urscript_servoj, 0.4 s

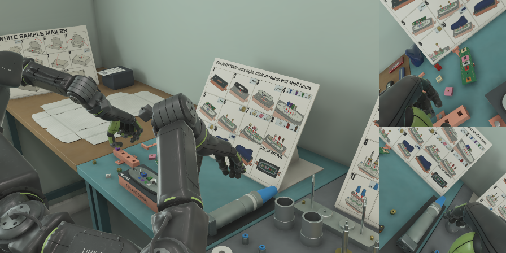R joints 109 72 -73 121 -90 88 -139, 409 -274 153, 0 1 -100, 98 18 1, 96, tips 15 -12 123, 21 106 124, 4 106 125, -13 107 122, -28 104 102. L joints 132 51 -118 125 80 -67 77, 441 174 70, -1 -3 -100, -100 0 1, 14, tips 17 -26 107, 18 -68 107, 6 -43 74, -10 -40 66, -22 -39 59. Torso joints 229. Base. Camera -93 -928 641, 53 75 -40, 80 -59 -6
servoj([1.9009, 1.2522, -1.2682, 2.1160, -1.5766, 1.5386, -2.4323]) # right
rq_move(0) # right
set_thumb([0.015, -0.012, 0.123]) # right
set_index([0.021, 0.106, 0.124]) # right
set_middle([0.004, 0.106, 0.125]) # right
set_ring([-0.013, 0.107, 0.122]) # right
set_little([-0.028, 0.104, 0.102]) # right
servoj([2.3116, 0.8857, -2.0663, 2.1903, 1.3883, -1.1725, 1.3405]) # left
rq_move(216) # left
set_thumb([0.017, -0.026, 0.107]) # left
set_index([0.018, -0.068, 0.107]) # left
set_middle([0.006, -0.043, 0.074]) # left
set_ring([-0.010, -0.040, 0.066]) # left
set_little([-0.022, -0.039, 0.059]) # left
set_torso([0.229])
set_base([0.000, 0.000, 0.0000])

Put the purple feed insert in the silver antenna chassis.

servoj([1.9024, 1.2504, -1.2676, 2.1142, -1.5758, 1.5413, -2.4328]) # right
servoj([2.3124, 1.1268, -2.1506, 2.1777, 1.2912, -1.1332, 1.1088]) # left
set_middle([0.007, -0.044, 0.073]) # left
set_little([-0.021, -0.039, 0.059]) # left
set_torso([0.228])
set_base([0.000, 0.000, -0.0001])
